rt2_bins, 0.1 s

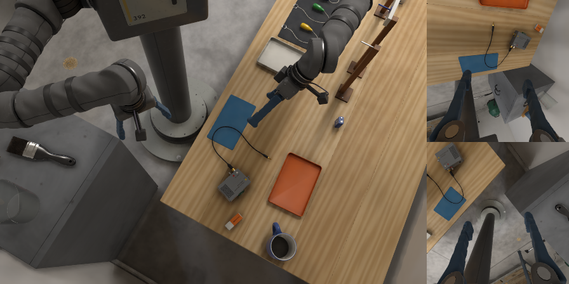R 400 -115 262, 0 0 -100, 18 -98 0, 124. L 433 230 220, 6 -49 -87, 60 -68 42, 124. Camera 780 -27 1182, -28 9 -95, 27 96 1

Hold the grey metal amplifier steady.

0 128 128 128 128 128 128 0 129 120 127 132 127 124 0
